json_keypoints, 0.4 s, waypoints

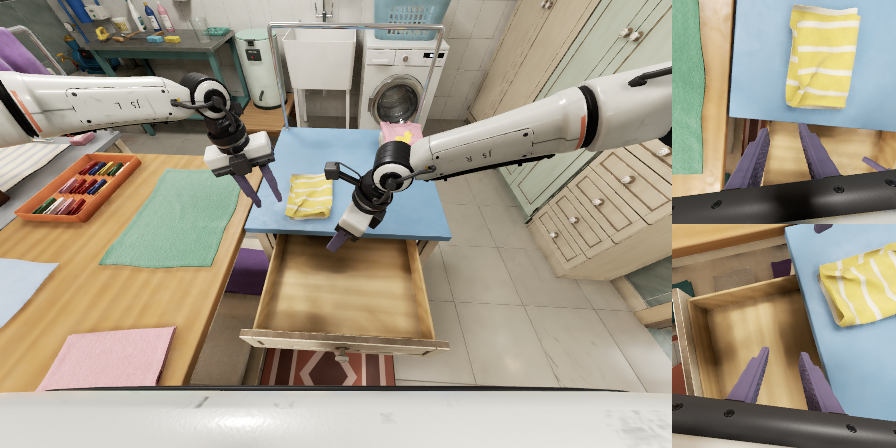R 459 -3 879, 12 33 -94, 90 -43 -3, 45. L 554 177 921, 5 -15 -99, 22 -96 16, 44. Base. Head 0 52. Camera 145 0 1339, 61 0 -79, 0 -100 0
{"right": {"points": [443.9, -43.0, 990.9, 429.0, 10.7, 879.7, 488.1, -17.3, 877.5]}, "left": {"points": [547.3, 195.6, 1039.3, 560.9, 146.2, 926.1, 546.5, 207.9, 915.6]}, "base": [0.0, 0.0, 0.000], "head": [0.001, 0.909]}

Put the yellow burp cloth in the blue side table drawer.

{"right": {"points": [496.2, -30.8, 994.4, 482.2, 15.3, 880.2, 543.3, 3.1, 884.8]}, "left": {"points": [556.6, 181.6, 1017.9, 585.1, 139.7, 904.5, 546.1, 189.9, 894.4]}}
